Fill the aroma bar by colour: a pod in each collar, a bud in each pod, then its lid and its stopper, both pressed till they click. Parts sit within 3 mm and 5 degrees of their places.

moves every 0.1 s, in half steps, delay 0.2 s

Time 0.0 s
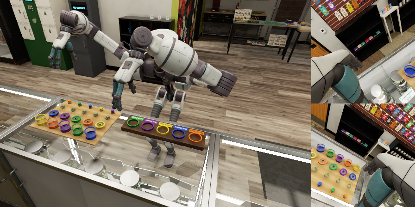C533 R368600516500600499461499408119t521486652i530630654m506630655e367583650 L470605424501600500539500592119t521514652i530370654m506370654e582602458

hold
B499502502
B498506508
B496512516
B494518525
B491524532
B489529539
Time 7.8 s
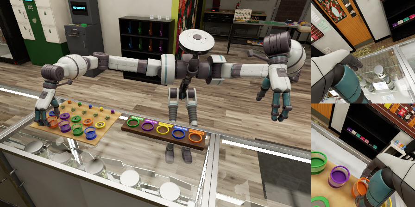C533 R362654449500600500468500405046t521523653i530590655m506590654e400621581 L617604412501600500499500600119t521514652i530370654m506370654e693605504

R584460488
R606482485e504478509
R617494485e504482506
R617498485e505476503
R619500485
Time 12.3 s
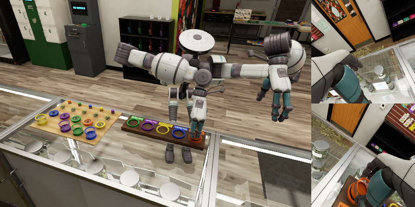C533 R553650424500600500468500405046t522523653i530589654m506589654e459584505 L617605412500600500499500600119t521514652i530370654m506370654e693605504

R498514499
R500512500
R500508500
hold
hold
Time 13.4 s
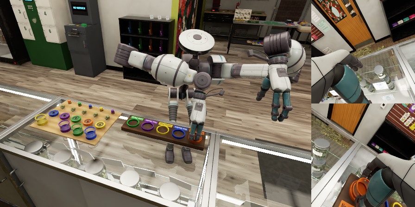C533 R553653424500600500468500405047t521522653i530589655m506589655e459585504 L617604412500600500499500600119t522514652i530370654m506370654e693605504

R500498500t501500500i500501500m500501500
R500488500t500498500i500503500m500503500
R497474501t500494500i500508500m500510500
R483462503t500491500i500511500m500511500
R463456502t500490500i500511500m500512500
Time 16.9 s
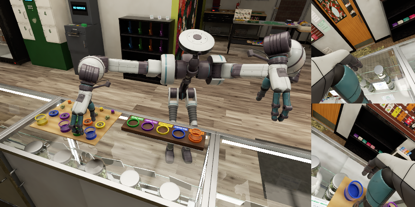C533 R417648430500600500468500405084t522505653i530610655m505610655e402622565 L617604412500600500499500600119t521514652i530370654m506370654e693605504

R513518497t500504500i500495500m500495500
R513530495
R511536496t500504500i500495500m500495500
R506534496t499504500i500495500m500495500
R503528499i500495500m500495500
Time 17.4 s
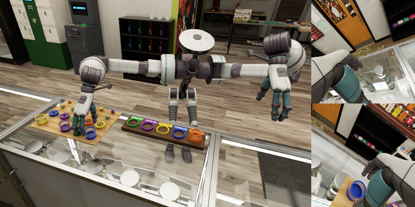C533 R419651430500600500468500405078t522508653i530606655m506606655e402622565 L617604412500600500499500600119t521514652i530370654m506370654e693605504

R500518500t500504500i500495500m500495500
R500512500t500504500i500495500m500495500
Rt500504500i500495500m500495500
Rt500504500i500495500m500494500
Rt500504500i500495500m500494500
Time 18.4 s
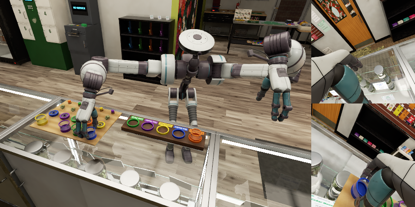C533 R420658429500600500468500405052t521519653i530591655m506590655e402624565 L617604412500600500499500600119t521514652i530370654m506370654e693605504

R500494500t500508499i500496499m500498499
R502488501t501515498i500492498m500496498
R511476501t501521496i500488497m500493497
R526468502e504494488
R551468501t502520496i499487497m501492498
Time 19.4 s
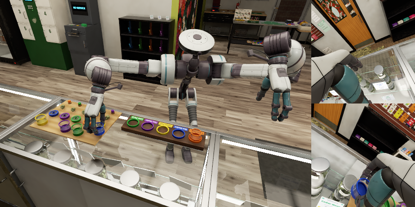C533 R434650430500600500468500405046t521522653i530588654m506587655e403620562 L617604412501600500499500600119t521514652i530370654m506370654e693605504

R611490502e520470461
R611490502e521472457
R609492501
R609492501
R609492501
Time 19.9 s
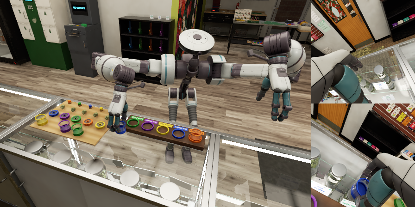C533 R459648430500600500468500405046t521522653i530588654m506587655e408612553 L617604412501600500499500600119t521514652i530370654m506370654e693605504

R608492502
R608494502500498500500e539462448
R608494502e543464445
R611496502e548462444
R609494501e552458445
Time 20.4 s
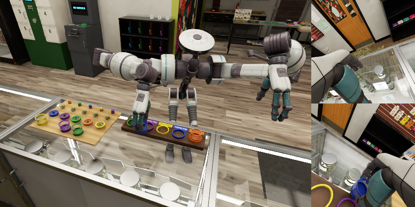C533 R489646431500600500468500405046t521522653i530588654m506587655e417602541 L617604412501600500499500600119t521514652i530370654m506370654e693605504

R606494502e557460444
R602494502e558462446
R590496502e554468453
R575496502e548474461
R555496501e537482471
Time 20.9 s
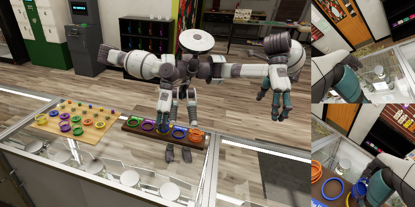C533 R516645432500600500468500405046t521522653i530588654m506587655e430592527 L617604412501600500499500600119t521514652i530370654m506370654e693605504

R540498500
R521500499
hold
hold
hold
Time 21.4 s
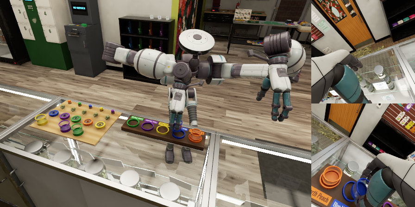C533 R530645432500600500468500405046t521522653i530588654m506587655e439587520 L617604412500600500499500600119t521514652i530370654m506370654e693605504

hold
R509506496
R516516490
R516522490
R511522492
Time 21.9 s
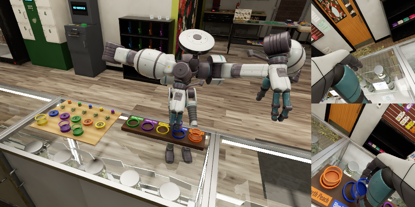C533 R530645432500600500468500405046t521522653i530588654m506587655e439587519 L617604412500600500499500600119t521514652i530370654m506370654e693605504

R505518498
R502514501
R500512500
R500514500
R500514500
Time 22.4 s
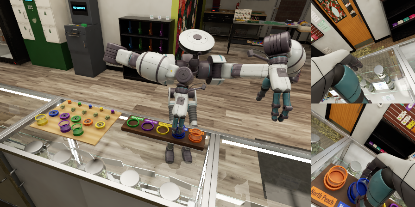C533 R533650431500600500468500405046t521522653i530588654m506587655e442588517 L617605412500600500499500600119t521514652i530370654m506370654e693605504

R500512500
R500508500
hold
hold
R500500500t501515498i500490499m500494499
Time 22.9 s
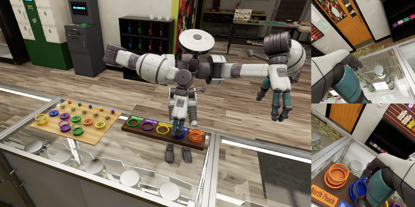C533 R533653430500600500468500405046t521522653i530588654m506587655e441589516 L617604412500600500499500600119t521514652i530370654m506370654e693605504

R500498500t500505500i500497500m500498500
Rt500499500i500501500m500501500
hold
hold
R500496500t500499500i500501500m500501500
R500488500t500498500i500503500m500503500e500500500
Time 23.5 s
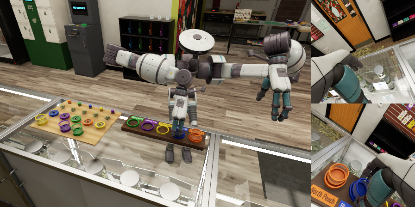C533 R533653431500600500468500405049t521519653i530590655m506589655e441589516 L617604412500600500499500600119t521514652i530370654m506370654e693605504

R497476501t500494500i500509500m500510500e498498504
R483464503t500492500i500511500m500513500e488496514
R464456505t500491500i500512500m500513500e478496527
R436464508t500491500i500511500m500511500e457508541
R411482514t500492500i500509500m500509500e440524553
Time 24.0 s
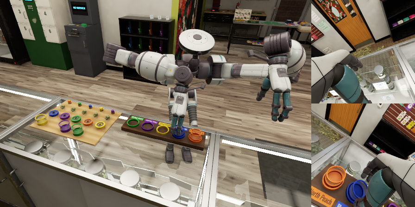C533 R531648431500600500468500405066t521513653i530599655m506600655e441588518 L617605412500600500499500600119t521514652i530370654m506370654e693605504

R392496515t500496500
R385502516t500499500
R385504516
R386502517e437550569
R386502517e442554567
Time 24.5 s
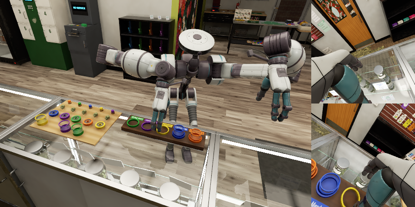C533 R507644434500600500469500405084t521505653i530610655m505610655e426594531 L617605412500600500499500600119t521514652i530370654m506370654e693605504

R385504516e446554567
R383504515e453550568
R385502516e458548566
R385502516e462552564
R385502516
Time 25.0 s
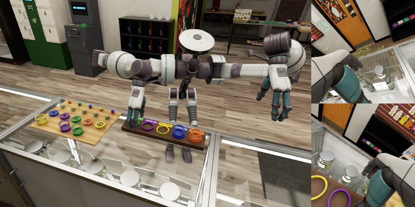C533 R477645438500600500469500405084t521505653i530610655m505610655e411607549 L617604412500600500499500600119t521514652i530370654m506370654e693605504

R385506516
R385504516
R385502516
R385502516
R385502516
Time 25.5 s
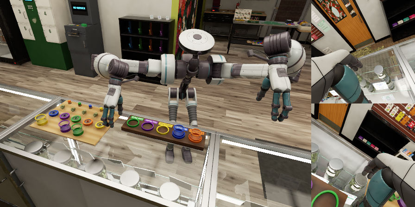C533 R448645442500600500468500405084t521505653i530610655m505610655e403619565 L617605412500600500499500600119t521514652i530370654m506370654e693605504

R385504516
R385504516
R385504516
R386502517
R386502517
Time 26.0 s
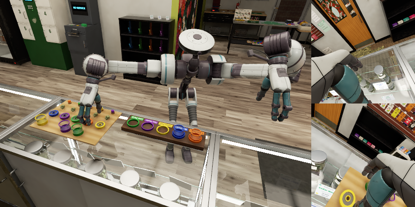C533 R418646446500600500468500405084t521505653i530610655m505610655e399629576 L617604412500600500499500600119t521514652i530370654m506370654e693605504

R385502516
R385504516
R385504516
R385504516
R386502515
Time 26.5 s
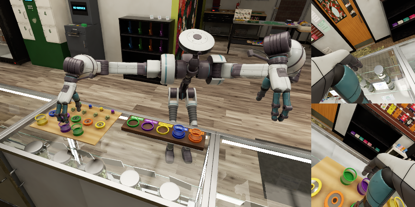C533 R389647450500600500468500405084t521505653i530610655m505610655e398635581 L617604412500600500499500600119t521514652i530370654m506370654e693605504

R386502515
R386502515
R387502515
R402502514e501486480
R419500511e504486479
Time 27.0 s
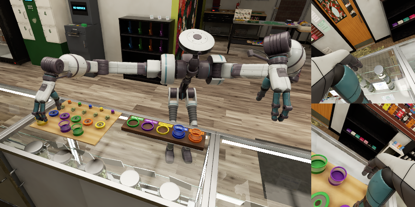C533 R360647453501600500468500405084t521505653i530610655m505610655e398634580 L617604412500600500499500600119t521514652i530370654m506370654e693605504

R440502508e501492480
R457498505e503490486
R479502503
hold
R500500500
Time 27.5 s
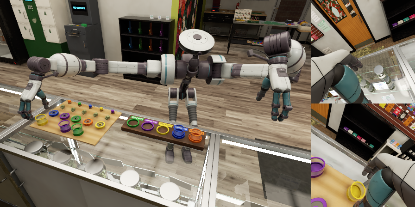C533 R343648455500600500468500405084t521505653i530610655m505610655e399630575 L617604412500600500499500600119t521514652i530370654m506370654e693605504

hold
hold
R503510499501500498500t500503500i500497500m500496500
R508520497t500505500i500495500m500495500
R508532497
R506536496t500504500i500495500m500495500
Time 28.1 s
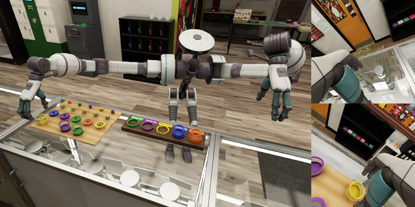C533 R342648455500600500468500405083t521506653i530609655m505610655e399630575 L617604412500600500499500600119t521514652i530370654m506370654e693605504

R503532499t500504500i500495500m500495500
R501526498i500495500m500495500
R500518500t500504500i500495500m500494500
R500512500t500504500i500495500m500494500
Rt500504500i500495500m500494500
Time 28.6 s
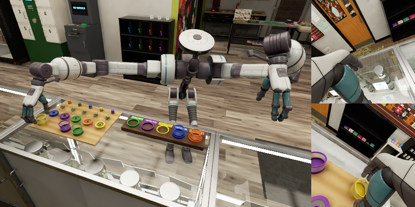C533 R344656455500600500468500405069t521512653i530601655m506602655e399633577 L617604412500600500499500600119t521514652i530370654m506370654e693605504

Rt500504500i500495500m500494500
Rt500504500i500495500m500494500
Rt500504500i500495500m500494500
Rt500504500i500495500m500494500
Rt500505500i500495500m500494500
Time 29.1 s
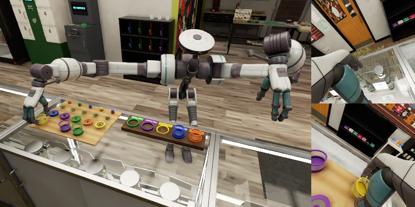C533 R344657455500600500468500405055t521518653i530594655m506592655e399634578 L617604412500600500499500600119t521514652i530370654m506370654e693605504

Rt501500500i500494500m500498499
Rt501507499i500496499m500497499
R500494500t501515498i500493498m500496498
R503486499t501522496i500490497m500494498
R513472497
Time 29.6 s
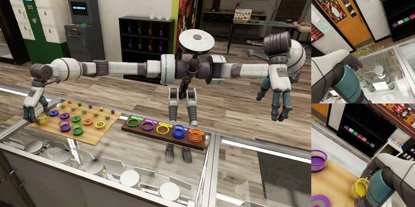C533 R344657455500600500468500405049t521519654i530589655m506587655e399633578 L617604412500600500499500600119t521514652i530370654m506370654e693605504

R526462497t501520497i500487498m501492498
R551458496
R572464494
R594468491
R607472486
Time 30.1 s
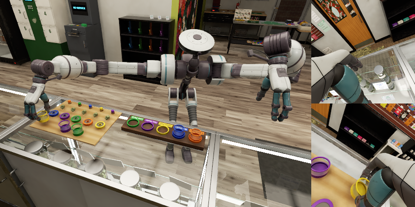C533 R347651454500600500468500405046t521522653i530589655m506587655e399633578 L617604412501600500499500600119t521514652i530370654m506370654e693605504

R616476486
R618484487
R618492487
R618498487
R618500487
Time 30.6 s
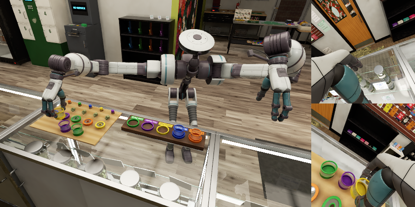C533 R376644452500600500468500405046t521521653i531588655m506587655e398635581 L617604412500600500499500600119t521514652i530370654m506370654e693605504

R618500487
R618500487500500500500
R620500488
R620500488
R618500487e504476473
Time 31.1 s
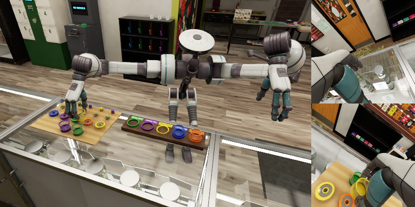C533 R402644449500600500468500405046t521521653i531588655m506587655e398633580 L617604412501600500499500600119t521514652i530370654m506370654e693605504

R616500486e507472468
R618502487e510468462
R618500487e512464459
R618500487
R618498487
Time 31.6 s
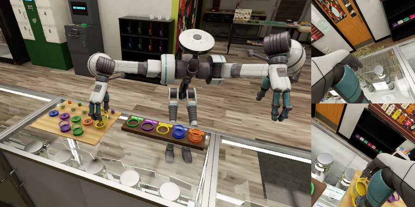C533 R436644446499600500468500405046t521521653i531588655m506587655e400626572 L617604412501600500499500600119t522514652i530370654m506370654e693605504

R617500489
R618500487
R618502487e530450439
R618500487t502521497i499488497m500493498e535452435
R618500487e540450433
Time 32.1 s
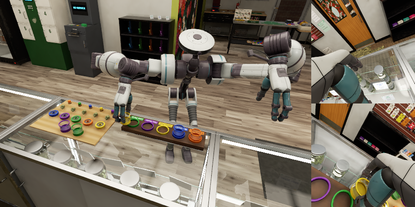C533 R466644443500600500468500405046t521521653i531588655m506587655e405614560 L617604412501600500499500600119t521514652i530370654m506370654e693605504

R614500487e545450433
R611500488
R597500490
R580498491
R559500494
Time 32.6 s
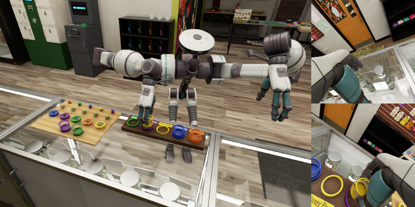C533 R495645441500600500468500405046t521521653i530588655m506587655e416601543 L617604412501600500499500600119t521514652i530370654m506370654e693605504

R542500496
R523500498
hold
hold
hold
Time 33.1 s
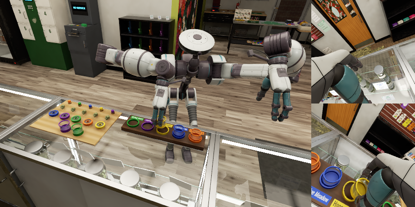C533 R510645439500600500468500405046t521521653i530588655m506587655e424594534 L617604412501600500499500600119t521514652i530370654m506370654e693605504

hold
R507508495
R514518489e509506482
R515524487
R511522492
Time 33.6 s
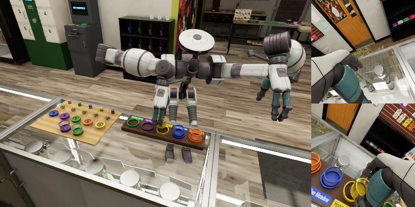C533 R510645439500600500468500405046t521521653i530588655m506587655e424594534 L617604412500600500499500600119t521514652i530370654m506370654e693605504

R504516497
R500514500
R500514500
R500516500
R500514500
